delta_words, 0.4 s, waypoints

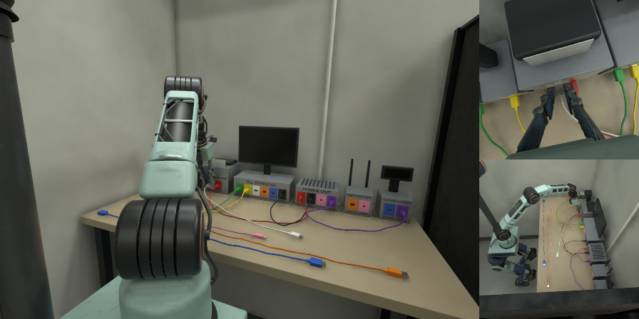R -137 297 1031, 14 93 33, 92 -1 -38, 25. Base. Camera 363, 0 19 98, 100 -2 0

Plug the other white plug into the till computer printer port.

R right 24 up 35 near 43 tipaway 1 cw 7 B500500500
